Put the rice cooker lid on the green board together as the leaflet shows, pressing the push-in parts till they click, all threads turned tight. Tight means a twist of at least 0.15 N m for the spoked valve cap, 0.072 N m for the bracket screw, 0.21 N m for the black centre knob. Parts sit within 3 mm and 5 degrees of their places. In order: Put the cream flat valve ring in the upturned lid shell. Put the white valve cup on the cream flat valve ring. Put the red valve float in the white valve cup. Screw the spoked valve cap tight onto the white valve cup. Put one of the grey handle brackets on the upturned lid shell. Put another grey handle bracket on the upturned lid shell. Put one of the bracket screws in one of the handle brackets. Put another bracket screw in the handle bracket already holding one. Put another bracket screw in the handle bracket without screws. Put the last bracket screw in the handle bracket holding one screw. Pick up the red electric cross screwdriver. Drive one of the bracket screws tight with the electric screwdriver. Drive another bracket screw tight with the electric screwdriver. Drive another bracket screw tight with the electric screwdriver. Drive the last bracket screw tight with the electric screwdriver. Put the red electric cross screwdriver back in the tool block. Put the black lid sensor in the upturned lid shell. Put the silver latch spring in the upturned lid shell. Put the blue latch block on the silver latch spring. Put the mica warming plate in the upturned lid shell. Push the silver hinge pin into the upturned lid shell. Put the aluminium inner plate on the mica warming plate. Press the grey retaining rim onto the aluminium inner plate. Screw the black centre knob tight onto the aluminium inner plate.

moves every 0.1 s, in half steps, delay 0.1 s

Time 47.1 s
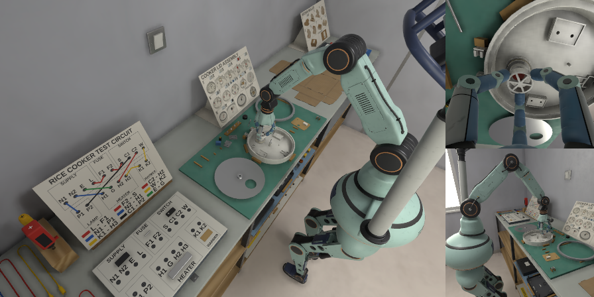C548 R555724474499600500555501417037t500474646i524513646m477513646e598595436

R499502503
R497506504501502497500
R497508504
R497508504
hold
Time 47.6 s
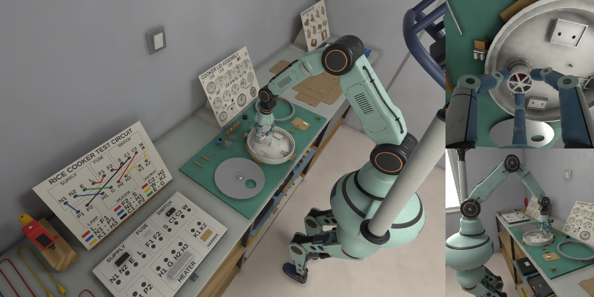C548 R554725475501600501555500416037t500474646i524513646m477513646e597597437

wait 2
R499502498
R501506497
R501506497
R500506500
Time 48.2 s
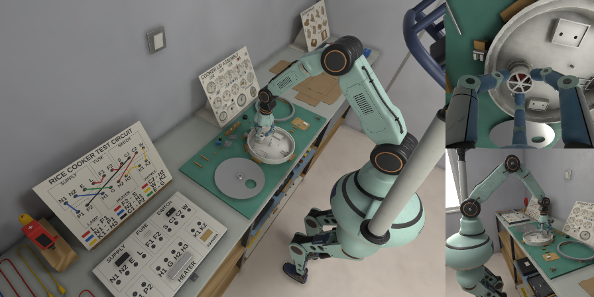C548 R554726475500600501555500416037t500474646i524513646m477513646e597597437

hold
hold
hold
R500504500
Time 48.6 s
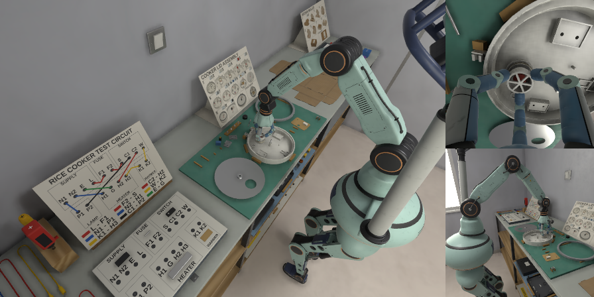C548 R554726475500600501555500416037t500474646i524513646m477513646e596597437

R500508500
R500506500
hold
R500504500
hold
R500504500500508500500t500511496i484492493m515491493
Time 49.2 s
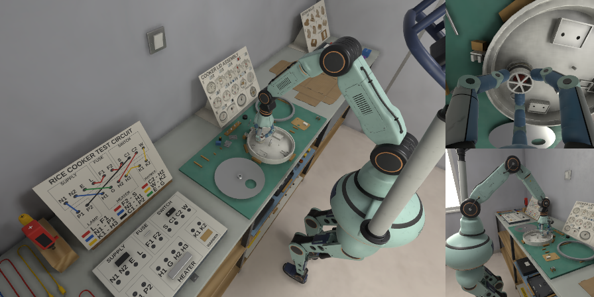C548 R554727475500600501555500416037t500474646i524513646m477513646e596598437

R500504500500546500500t500513495i481490492m517489492
R500502500500586500500m518489492
R500502500500606500500t500514495
R500504500501610502500
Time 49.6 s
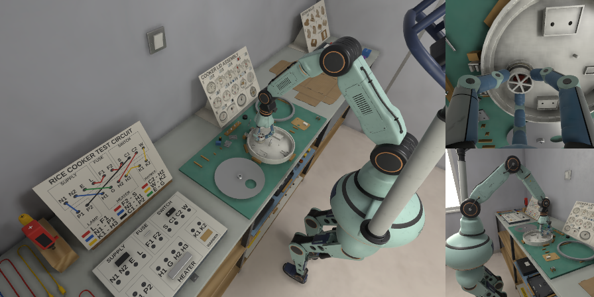C548 R554727475501600500503500400037t500474646i523513646m477513646e596598437

R500504500501608502500
R500502500500610500500
R500504500500608500500
R499504498500608500500
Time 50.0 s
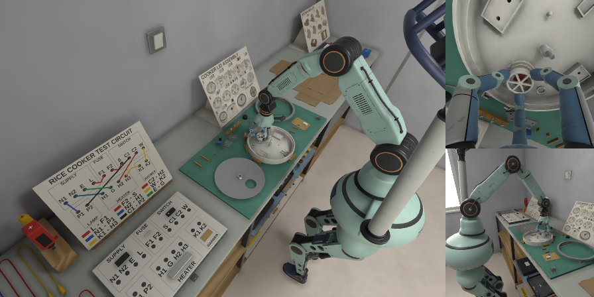C548 R554727475501600501429501429037t500474646i523513646m477513646e596598437

R499502498498610501500
R500504500501610502500
R500504500501612502500
R497504499500610500500
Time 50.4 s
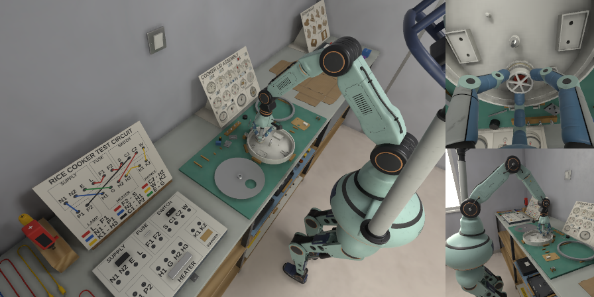C548 R554727475500600501400500494037t500474646i523513646m477513646e596598438

R498504501500610500500
R500504500501610502500
R500504500501610502500
R498504501500608500500
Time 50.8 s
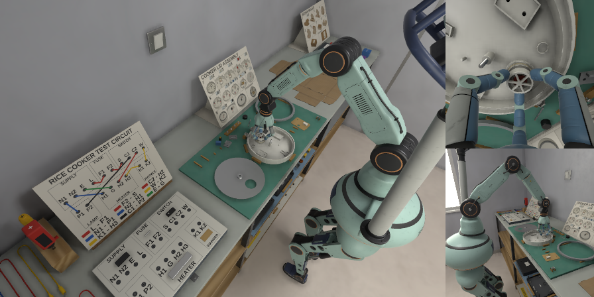C548 R554728475500600501436500577037t500474646i523513646m477513646e596598438

R498504501500608500500
R498504501501610502500
R500504500501608502500
R500504500501610502500
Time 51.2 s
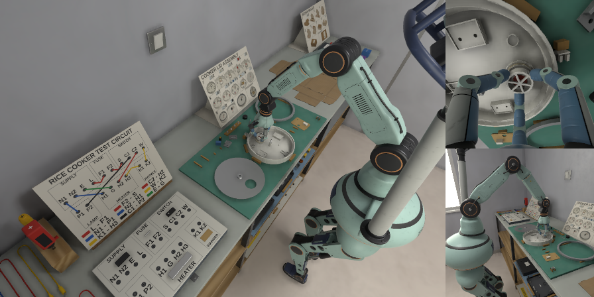C548 R554728475500600500512500599037t500474646i523513646m477513646e596598438

R498504501500610500500
R498504501500610500500
R500504500500610500500
R500504500500610500500
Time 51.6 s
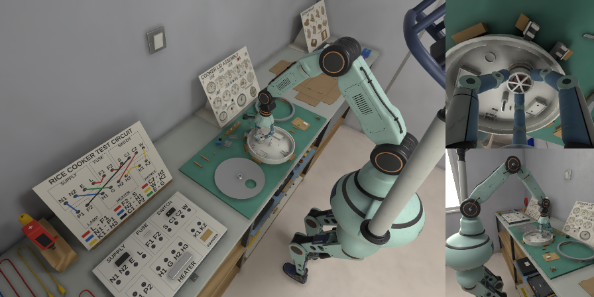C548 R554728475500600500581500558037t500474646i523513646m477513646e596598438

R500504500502610499500
R500504500502610499500
R500504500501610502500
R500504500501600502500
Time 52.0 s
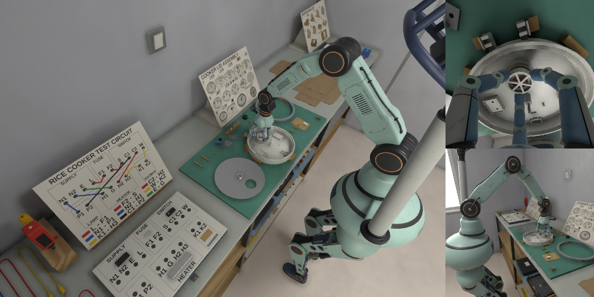C548 R554728475500600500599500489037t500474646i523513646m477513646e596598438

R500504500500562500500
R500504500499524498500
hold
R500502500500500500500
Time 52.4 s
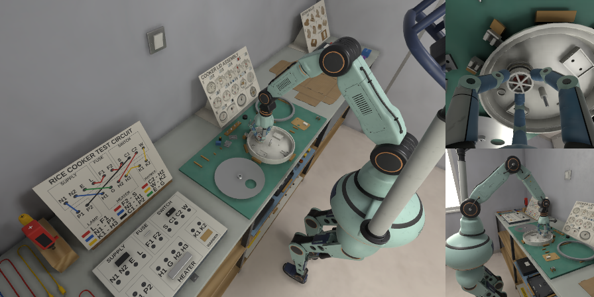C548 R554728475500600500588500453037t500474646i523513646m477513646e596598438

Rt500510496i485493494m514492494
Rt500504499i495497499m505497499
Rt500499500i501500500m499500500
Rt500497500i503501500m497501500
R500504500t500495500i504502500m496502500
Rt500493500i505503500m494503500
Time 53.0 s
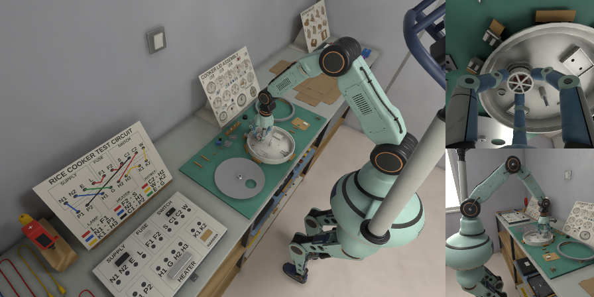C548 R554728475500600500588500453045t500470646i527515647m473515646e596598438

Rm496503500
hold
R500500500500492500500
R500500500500454500500
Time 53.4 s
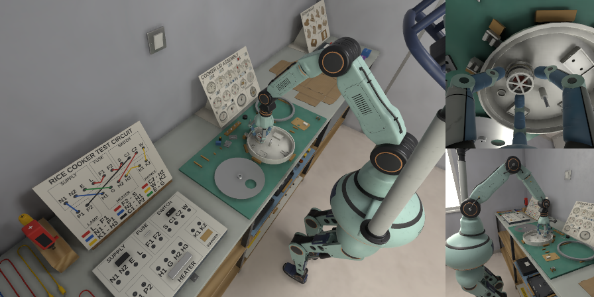C548 R554728475500600500591500460053t500466646i530517647m470517646e596598438

R500500500500412500500
R500500500500394500500
R500500500500392500500
R500500500500390500500
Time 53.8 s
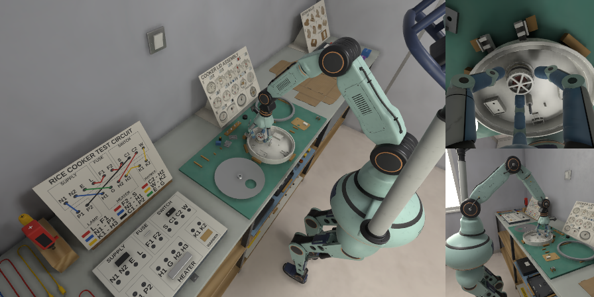C548 R554728475500600500596500527053t500465646i530517647m470517646e596598438

R500500500499390498500
R502500499499388498500
R500500500500390500500
R500500500500390500500
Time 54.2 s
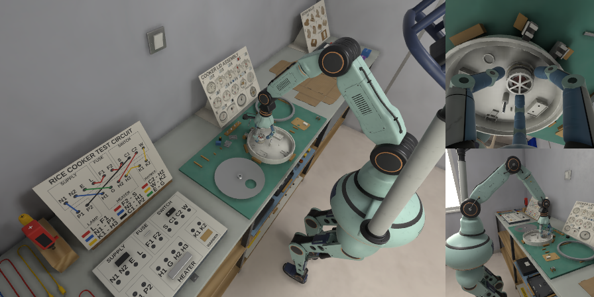C548 R554728475500600501534499594053t500465646i530517647m470517646e596598438

R500500500500390500500
R500500500500390500500
R500500500499392498500
R500500500499390498500
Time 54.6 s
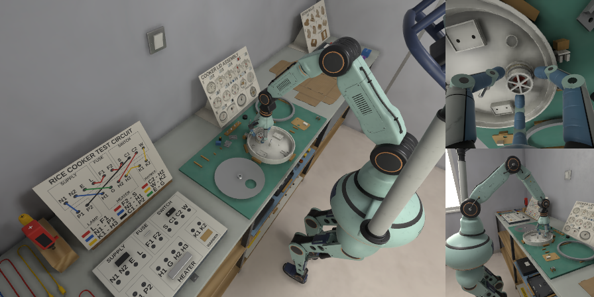C548 R554728475500600501463500593053t500465646i530517647m470517646e596598438

R500500500500388500500
R500500500500390500500
R500500500499390498500
R500500500499392498500
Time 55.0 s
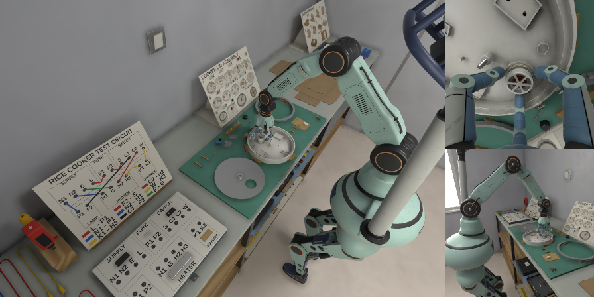C548 R554728475500600500403500524053t500465646i530517647m470517646e596598438

R500500500500390500500
R500500500500390500500
R500500500499390498500
R500500500499392498500
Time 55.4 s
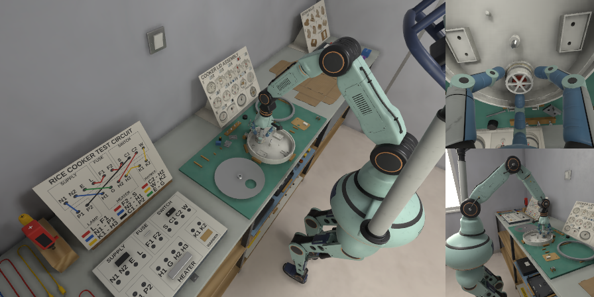C548 R554728475500600500412500452053t500465646i530517647m470517646e596598438

R500500500500390500500
R500500500500390500500
R500500500500398500500t500504500i496498500m504498500
R500500500500436500500
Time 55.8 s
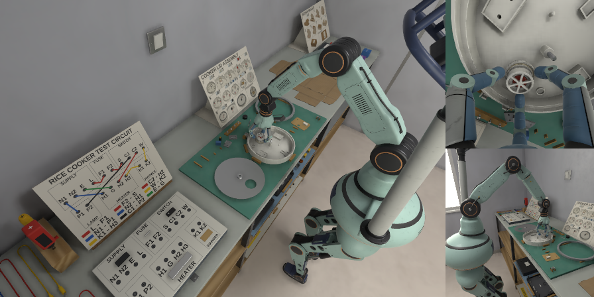C548 R554728475500600500474500403052t500466646i529517647m471517646e596598438

Rt500504500i496498500m504498500
Rt500504500i496498500m504498500
Rt500504500i496498500m504498500
Rt500504500i496498500m504498500
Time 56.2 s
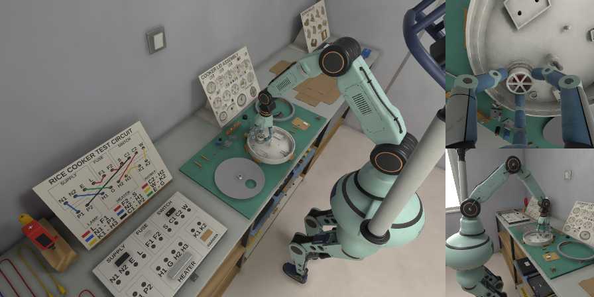C548 R554728475500600500484500401041t500472646i525514647m476514646e596598438

Rt500499500i500500499m504498500
Rt500503499i495497498m504497498
Rt500509497i487493495m511493495
Rt500514495i481489492m517490492
R500500500500508500500t500515494i480489491m518489491
R500500500500548500500t500512496i484490493m515491493
R500502500500590500500t500509497i487492495m512493495
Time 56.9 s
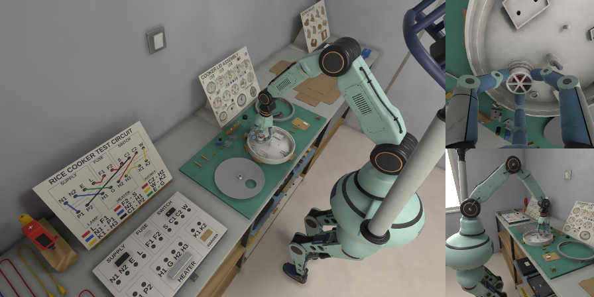C548 R554728475500600500469500405037t500473646i523514646m478513646e596598438

R500502500500610500500t500510496i486492494m513493494
R500502500500614500500t500512496i484491493m515492494
R500502500500614500500t500514495i482490492m516490492
R500502500500614500500t500514494i481490491m517490491
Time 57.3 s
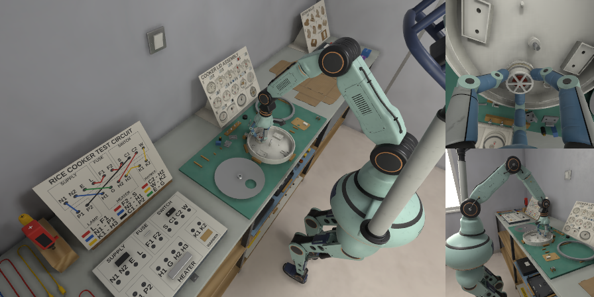C548 R554728475500600500408501461037t500473646i524513646m478513646e596599438

R500504500501614502500m517490492
R499504498501612502500
R499502498500612500500
R499504498500614500500
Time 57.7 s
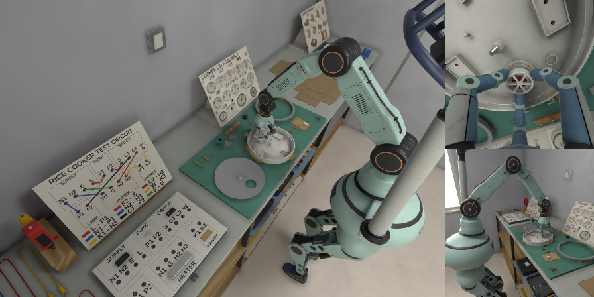C548 R554729475500600500406500535037t500473646i523514646m478513646e596599438

R499504498501614502500
R499504498501614502500
R499504498500612500500
R497504499500612500500
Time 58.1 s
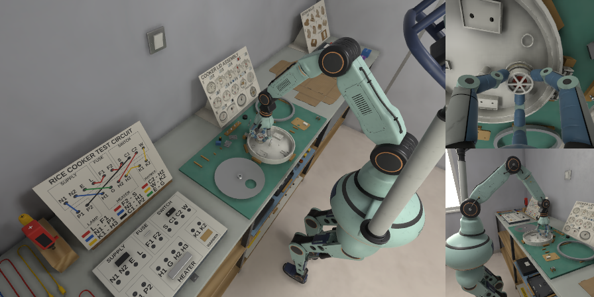C548 R555729475501600500477500597037t500474645i523514646m478513646e596599438

R497506499501612502500
R497506499501608502500
R498504501500576500500
R498504501500540500500
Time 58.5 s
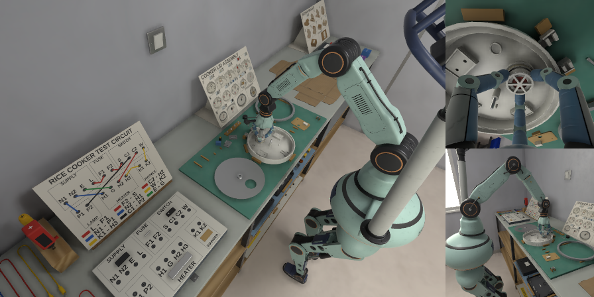C548 R555729475501600500544499590037t500474645i523513646m478514646e596599438

R498504501501524502500
R498504501501522502500
R498504501500520500500
R496504502500520500500
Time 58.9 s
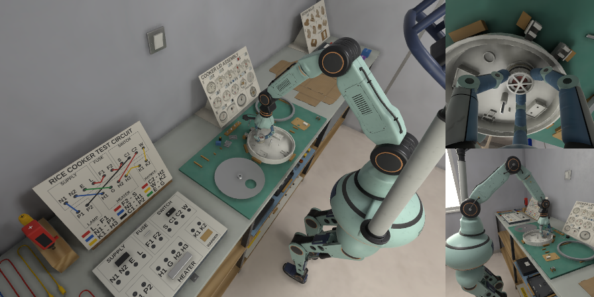C548 R555729474500600500561500579037t500474645i524513646m479515646e596599438

R496504502500520500500t500513495i479491491m515487492
R496504502500522500500
R498504501500522500500
R498504501500520500500
